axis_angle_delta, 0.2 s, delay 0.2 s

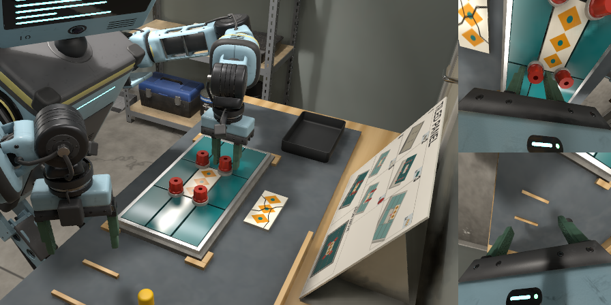R 442 -344 123, 1 0 -100, 82 58 1, 90. L 510 58 65, 0 1 -100, -100 -3 0, 39. Base. Camera 873 -727 666, -34 76 -55, 90 44 4

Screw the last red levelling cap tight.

right position: 0.0 0.0 -0.1
left position: 0.0 -0.1 -0.1; rotation: -0.01 0.00 1.00 55.9
base: 0.0 0.0 0.0
